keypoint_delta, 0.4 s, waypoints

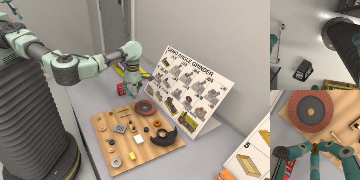R -9 561 694, 1 100 -1, -76 0 -65, 13, tips 0 -14 146, 12 7 147, -12 7 146. L -834 324 1235, 0 100 0, 95 0 -31, 142, tips 0 82 147, 71 -41 147, -71 -41 147. Base. Camera 663, 0 61 79, 100 0 0

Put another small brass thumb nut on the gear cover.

R474477670486500497514500505t500508496i489493494m510495495 L500500500 B500500500
